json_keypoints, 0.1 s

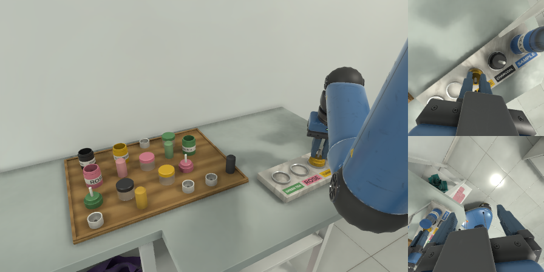R 637 -213 205, 0 0 -100, -17 -99 0, 94. L 538 119 62, 24 -5 -97, -22 -98 0, 17. Base. Camera -103 397 475, 86 6 -51, 8 -100 1
{"right": {"points": [636.8, -213.2, 325.2, 646.6, -157.1, 205.2, 627.2, -269.4, 205.2]}, "left": {"points": [509.2, 124.9, 178.3, 534.3, 100.5, 62.0, 542.5, 137.0, 62.1]}, "base": [0.0, 0.0, 0.000]}

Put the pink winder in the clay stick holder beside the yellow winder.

{"right": {"points": [636.6, -213.0, 325.4, 646.5, -156.8, 205.5, 627.1, -269.2, 205.4]}, "left": {"points": [508.0, 125.1, 183.9, 533.1, 100.7, 67.6, 541.3, 137.3, 67.8]}}
